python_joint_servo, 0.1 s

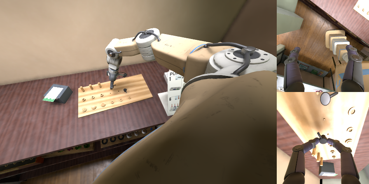R joints 77 24 -103 44 -54 9 -19, 539 -293 877, 19 17 -97, -68 74 -1, 18, tips 0 -17 146, 0 18 146. L joints 155 29 -133 97 -84 52 -131, 356 317 1278, 0 -1 -100, 0 -100 1, 126, tips 0 75 146, 0 -74 147. Torso joints 605. Base. Head -48 53. Camera 69 -49 1466, 39 -45 -80, -74 -67 1
right.servo_j([1.336, 0.426, -1.801, 0.771, -0.936, 0.159, -0.328])
right.gripper.move(0.018)
right.move_thumb(0.000, -0.017, 0.146)
right.move_index(0.000, 0.018, 0.146)
left.servo_j([2.703, 0.502, -2.316, 1.686, -1.465, 0.910, -2.285])
left.gripper.move(0.126)
left.move_thumb(0.000, 0.075, 0.146)
left.move_index(0.000, -0.074, 0.147)
torso.move(0.605)
base.move(0.000, 0.000, 0.000)
head.move(-0.839, 0.931)

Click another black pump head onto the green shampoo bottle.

right.servo_j([1.335, 0.431, -1.800, 0.774, -0.934, 0.159, -0.329])
right.gripper.move(0.003)
right.move_thumb(0.000, -0.002, 0.139)
right.move_index(0.000, -0.004, 0.137)
left.servo_j([2.704, 0.499, -2.313, 1.687, -1.466, 0.911, -2.282])
base.move(-0.008, -0.016, -0.076)
